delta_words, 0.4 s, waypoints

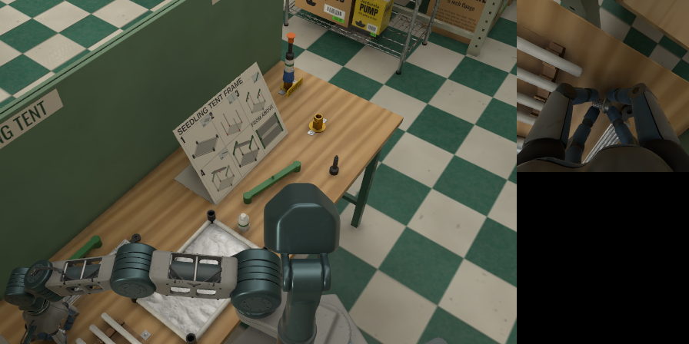R -539 1303 517, 0 100 0, -58 0 82, 27, tips 0 -24 157, 23 0 157, 0 22 157, -22 0 157. Base. Camera 1336, 0 77 64, 100 0 0

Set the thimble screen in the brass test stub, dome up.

R right 27 up 70 away 12 close 15t500503499i495500498m500495498r505500498 B500500500
